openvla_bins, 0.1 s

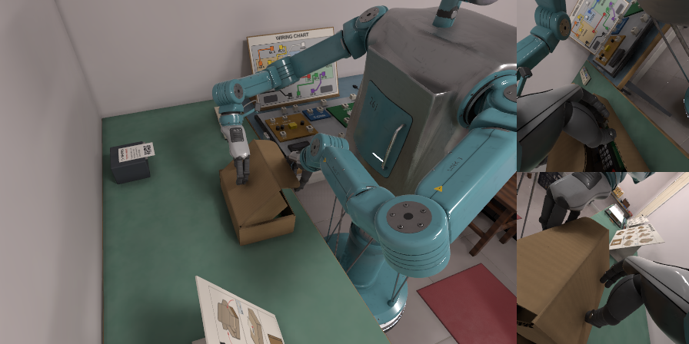R -54 -1 879, -7 75 66, 24 65 -72, 60, tips 14 10 124, 20 84 125, 4 84 126. L 104 31 875, -18 76 62, 30 65 -70, 24, tips 15 -27 124, 21 -67 125, 4 -66 125. Base. Camera 728, 1 -74 -67

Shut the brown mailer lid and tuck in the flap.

129 129 130 128 128 128 159 129 128 128 128 128 128 128 128 128 125 133 131 128 128 128 64 128 128 128 128 128 128 128 128 128 128 128 128
